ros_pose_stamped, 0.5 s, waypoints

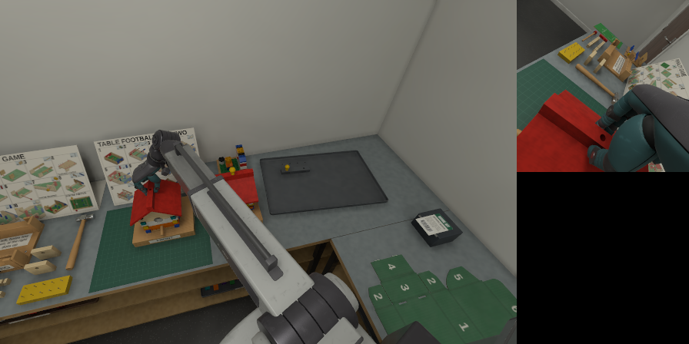R 716 120 217, -1 0 -100, 38 93 0, 15, tips 15 32 122, 24 62 123, 7 62 122, -8 29 64, -17 31 56. Base. Head -36 46. Camera 20 125 912, 56 -40 -72, -58 -81 0
pose: {position: {x: 0.7158, y: 0.1197, z: 0.2172}, orientation: {x: -0.191, y: -0.982, z: 0.000, w: 0.003}}
gripper: {position: 0.0150}
thumb: {thumb_x: 0.0153, thumb_y: 0.0317, thumb_z: 0.1219}
index: {index_x: 0.0237, index_y: 0.0615, index_z: 0.1227}
middle: {middle_x: 0.0067, middle_y: 0.0620, middle_z: 0.1225}
ring: {ring_x: -0.0080, ring_y: 0.0287, ring_z: 0.0640}
little: {little_x: -0.0172, little_y: 0.0312, little_z: 0.0563}
base: {forward: 0.0000, left: 0.0000, turn_left: 0.000}
head: {pan: -0.622, tilt: 0.808}

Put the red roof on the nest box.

pose: {position: {x: 0.7159, y: 0.1197, z: 0.2168}, orientation: {x: -0.191, y: -0.982, z: -0.005, w: 0.005}}
gripper: {position: 0.0255}
thumb: {thumb_x: 0.0150, thumb_y: 0.0252, thumb_z: 0.1219}
index: {index_x: 0.0239, index_y: 0.0685, index_z: 0.1230}
middle: {middle_x: 0.0066, middle_y: 0.0687, middle_z: 0.1227}
ring: {ring_x: -0.0083, ring_y: 0.0287, ring_z: 0.0654}
little: {little_x: -0.0163, little_y: 0.0303, little_z: 0.0578}
head: {pan: -0.620, tilt: 0.809}
